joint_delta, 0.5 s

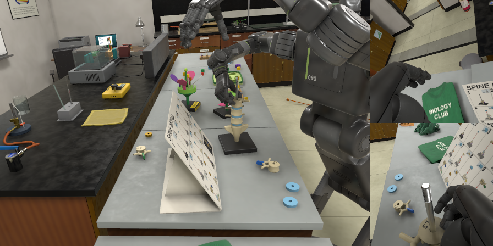R joints 105 111 -115 129 126 -62 -15, 205 -287 205, -40 50 -77, 82 58 -5, 33, tips 16 13 109, 16 79 110, 7 43 73, -10 40 66, -22 39 60. L joints 109 6 -58 73 62 -111 56, 499 -4 522, 0 0 -100, -100 0 0, 96, tips 15 12 123, 21 -106 124, 4 -106 125, -13 -107 122, -28 -104 102. Torso joints 386. Base. Camera 868 685 638, -36 -84 -40, -90 42 -7

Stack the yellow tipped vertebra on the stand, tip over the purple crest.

R499498499498500499500492t500504498i501494498m499500501r500500500l500500500 L500500500499500500500500 B500500500
